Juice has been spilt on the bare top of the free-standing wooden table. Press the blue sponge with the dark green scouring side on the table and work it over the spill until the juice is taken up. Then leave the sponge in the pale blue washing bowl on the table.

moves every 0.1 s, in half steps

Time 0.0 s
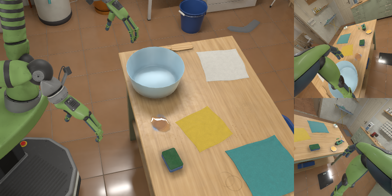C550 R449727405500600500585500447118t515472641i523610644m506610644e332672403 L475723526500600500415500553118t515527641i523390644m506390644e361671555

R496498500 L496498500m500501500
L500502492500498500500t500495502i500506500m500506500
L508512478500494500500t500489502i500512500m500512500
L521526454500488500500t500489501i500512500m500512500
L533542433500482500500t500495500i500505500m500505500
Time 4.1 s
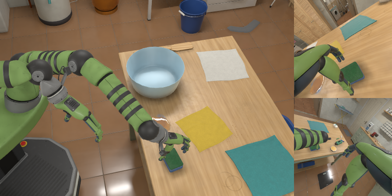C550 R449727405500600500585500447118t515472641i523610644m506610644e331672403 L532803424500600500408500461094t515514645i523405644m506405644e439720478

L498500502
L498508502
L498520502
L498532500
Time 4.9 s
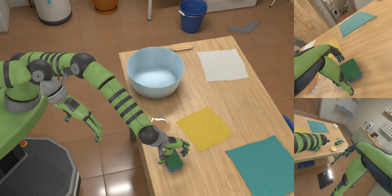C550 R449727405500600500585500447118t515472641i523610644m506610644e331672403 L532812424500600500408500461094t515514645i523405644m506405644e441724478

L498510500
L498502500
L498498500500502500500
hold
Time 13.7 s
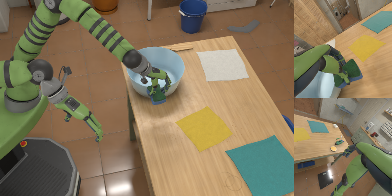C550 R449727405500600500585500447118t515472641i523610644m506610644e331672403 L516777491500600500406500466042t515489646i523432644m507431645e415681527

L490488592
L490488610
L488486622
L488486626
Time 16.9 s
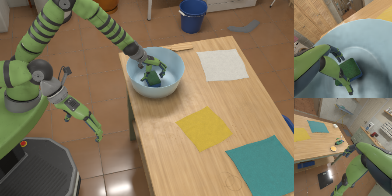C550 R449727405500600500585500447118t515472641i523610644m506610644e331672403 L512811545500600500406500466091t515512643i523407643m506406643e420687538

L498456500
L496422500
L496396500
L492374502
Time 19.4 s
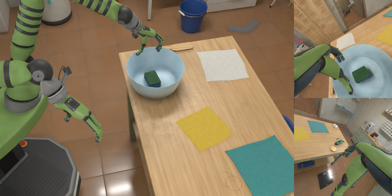C550 R449727405500600500585500447118t515472641i523610644m506610644e331672403 L506769549500600500406500466090t515512643i523407643m506406643e393675547

done
